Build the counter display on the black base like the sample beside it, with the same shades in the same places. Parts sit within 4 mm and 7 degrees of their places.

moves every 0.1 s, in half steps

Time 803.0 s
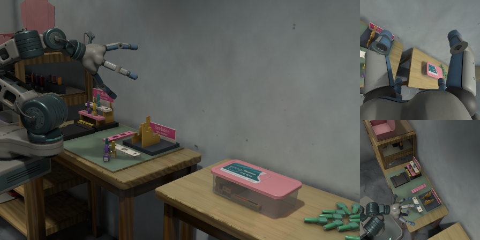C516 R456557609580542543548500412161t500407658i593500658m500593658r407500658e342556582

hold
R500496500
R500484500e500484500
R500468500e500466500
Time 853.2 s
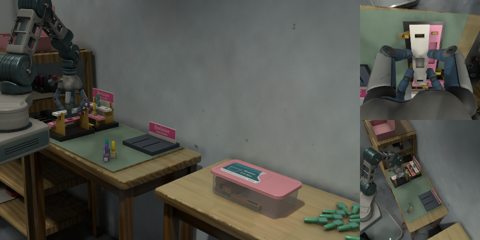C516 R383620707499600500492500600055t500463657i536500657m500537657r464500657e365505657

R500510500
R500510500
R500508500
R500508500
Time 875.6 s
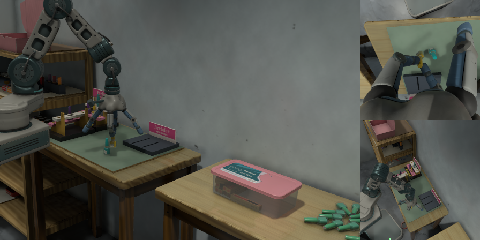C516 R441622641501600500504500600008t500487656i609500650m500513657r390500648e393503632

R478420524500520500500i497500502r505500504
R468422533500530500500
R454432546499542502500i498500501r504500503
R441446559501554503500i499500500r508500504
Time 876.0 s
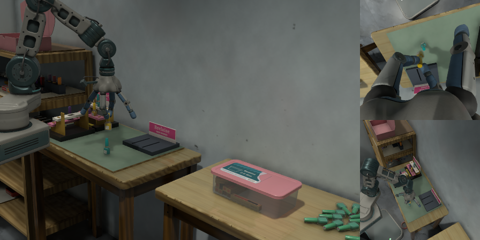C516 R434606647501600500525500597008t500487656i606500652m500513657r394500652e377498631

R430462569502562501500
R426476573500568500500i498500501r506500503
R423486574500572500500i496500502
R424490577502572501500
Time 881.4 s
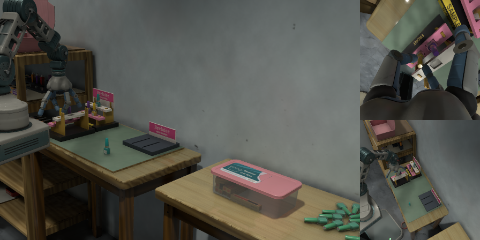C516 R371622709502600499578498437023t500479657i608500650m500521657r392500650e351510658

Ri517500488r486500491
Ri512500491r490500492
Ri508500494r490500492
hold
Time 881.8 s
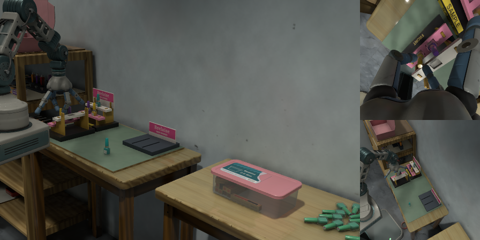C516 R371622709502600499578498437025t500478657i623500639m500522657r379500641e351510658

Ri502500498
hold
R501494498t500499500
R501480498
R510466499498496499500
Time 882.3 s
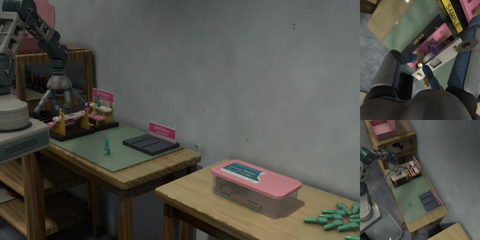C516 R371620709502600499578498437025t500478657i624500638m500522657r376500639e350510657

R529456497498490499500
R551456494500482500500
R575468488499474502500
R590484485499468502500
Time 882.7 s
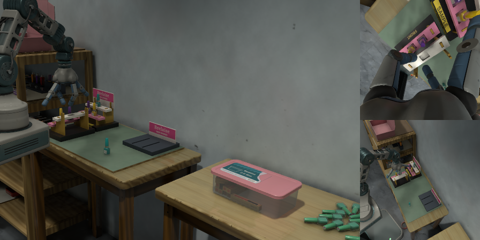C516 R380612708502600499585498447026t500477657i624500638m500522657r376500639e354507654

R598498487499464502500
R599502486500464500500
R600504484500464500500
R600506484500464500500
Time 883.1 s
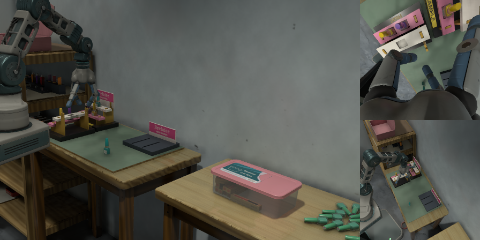C516 R399612705502600499595498468026t500477657i624500638m500522657r376500639e367508655

R600506484500464500500
R600506484500464500500
R600506484500464500500
R601506487500462500500
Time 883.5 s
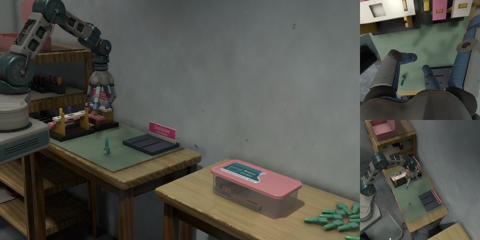C516 R422613702501600499600499498026t500477657i624500638m500522657r376500639e380510656

R599506486500462500500
R599506486500464500500
R600506484500464500500e565528501
R600506484500464500500
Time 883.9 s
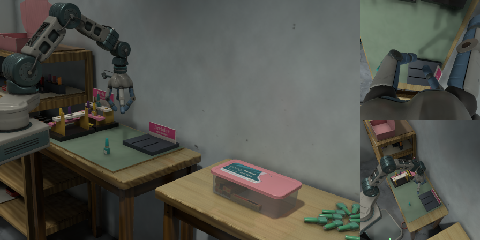C516 R441614699501600499598499521026t500477657i624500638m500522657r376500639e395515657

R600506484500464500500
R599504486500464500500
R599506486500464500500
R599508486502464501500
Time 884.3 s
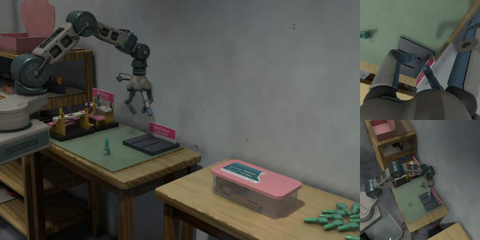C516 R464615696500600499587500549026t500477657i624500638m500522657r376500639e411522657

R600510484502464501500
R595514486501466498500
R582520488501470498500
R561524492501478498500
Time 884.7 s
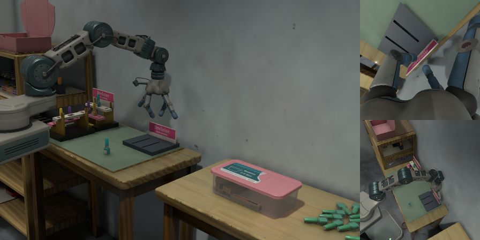C516 R484618693500600499572500569026t500477657i624500638m500522657r376500639e427531655

R537524495500488500500
R514518499501494498500
R504510500
R501504498
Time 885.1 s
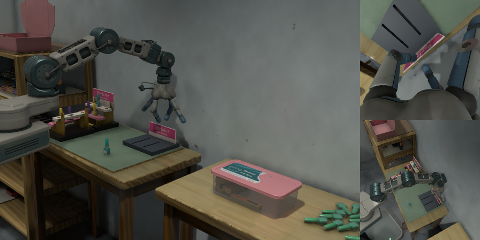C516 R489622693501600500567500574026t500477657i624500638m500522657r376500639e431536655

hold
hold
hold
R500514500
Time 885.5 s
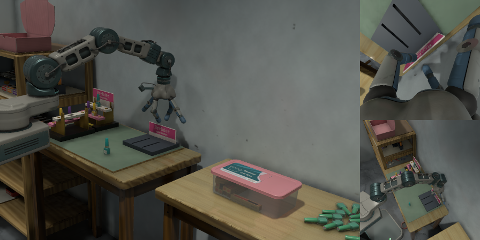C516 R489623692501600500568499574026t500477657i624500638m500522657r376500639e431536655

R500530500501500503500
R498544499
R500546500
R497538501
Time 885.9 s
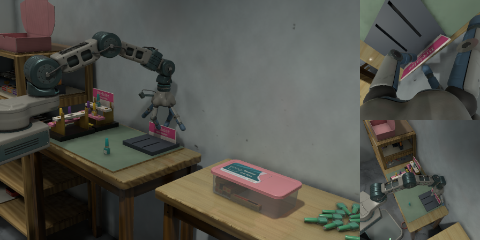C516 R489631692499600500568500574026t500477657i624500638m500522657r376500639e433539655

R499524502
R500512500
hold
R500502500
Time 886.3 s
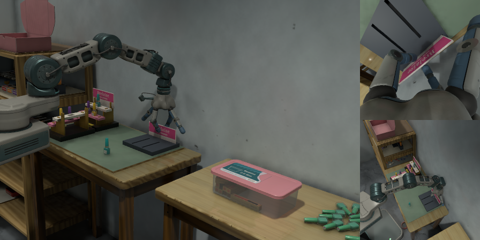C516 R489634692500600500568500574026t500477657i624500638m500522657r376500639e433541656

hold
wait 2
Rt500505500m500496500
hold
Rt500505500
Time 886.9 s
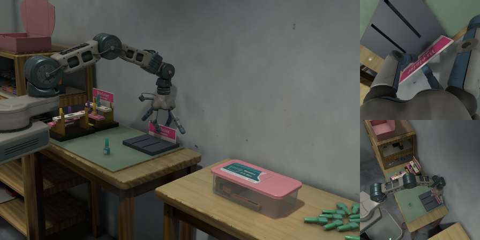C516 R489634693500600500568500574020t500481657i624500638m500519657r376500639e433541656

Rt500505500m500496500
Rt500505500m500496500
Rt500505500m500496500
Rt500505500m500496500
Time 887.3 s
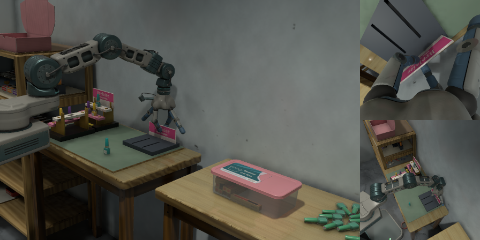C516 R489634693500600500568500574010t500487657i624500638m500515657r376500639e433541656

Rt500505500m500496500
Rt500505500m500496500
Rt500505500m500496500
R500496500t500501500m500499500
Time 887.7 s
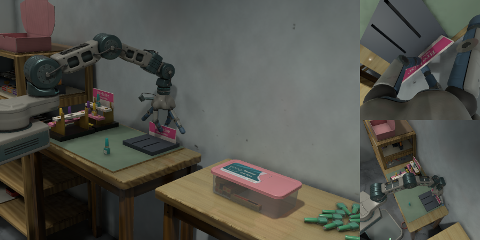C516 R489634693500600500568500574002t500492658i624500638m500512658r376500639e433541656

R500484500t500504497i499500501m500493496r501500501
R498470499500502500500t500509494i496500504m500485491r504500504
R481454501500510500500t500512493i493500506m500482489r507500506
R461448504500518500500i493500506r507500506e455458503
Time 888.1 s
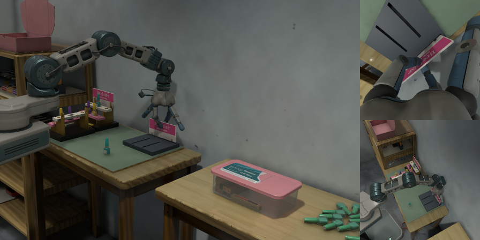C516 R488628692500600500570500572000t500493657i621500641m500511657r380500641e431537655

R439450508500526500500i493500506r507500506e442452507
R423460508500532500500i493500505r507500505e434446505
R418468508498536499500i493500505r506500505
R417472507497536501500
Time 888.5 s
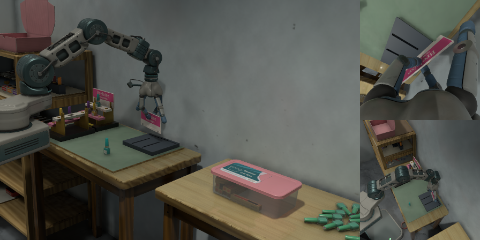C516 R475620694500600501582499558000t500493657i613500647m500511657r387500647e418526656

R416476509499536502500i493500504r505500504
R416478509499538502500i494500504r502500502
R416476509500536500500
R416476509499536502500i495500503
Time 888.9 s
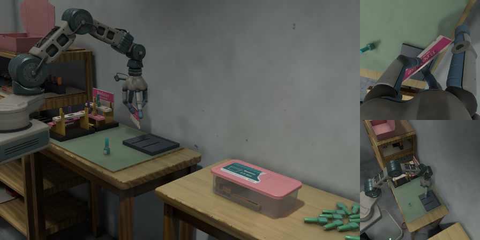C516 R455615696501600500595499530000t500493657i606500652m500511657r391500651e403518656

R416478509499536502500i498500501
R418478508499536502500
R416476509500536500500i499500500
R416476509500538500500
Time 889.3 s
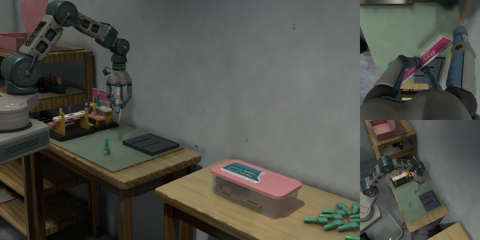C516 R437610697500600501600500504000t500493657i603500653m500511657r391500651e389511654

R416478509497538501500i498500501m500483490
R417478510497536501500i496500502
R417476510499536502500
R416476509500536500500
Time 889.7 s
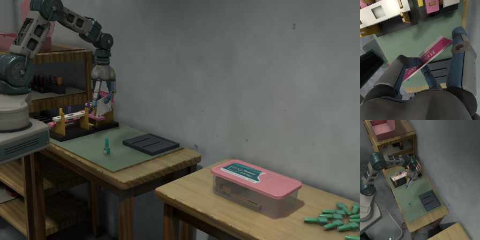C516 R420605699500600500597500477000t500493657i601500654m500511657r391500651e376507652

R416478509500536500500
R416478509500536500500
R417480507499536502500
R419482506499536502500
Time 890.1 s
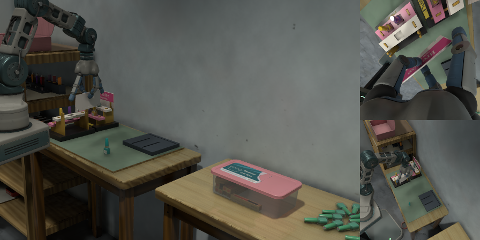C516 R404601700501600500589499455000t500493657i601500654m500511657r391500651e364503648

R427488508500532500500
R442494507500526500500
R464506503499516502500
R486514501
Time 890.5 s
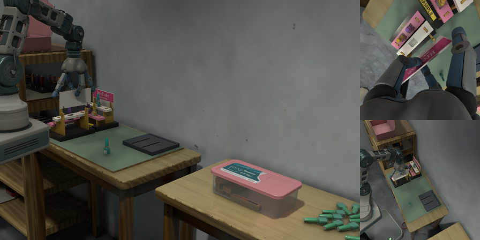C516 R389600701500600499577499436000t500493657i601500654m500511657r391500651e357502646

R496512503
R499506502502500501500
R500502500
hold
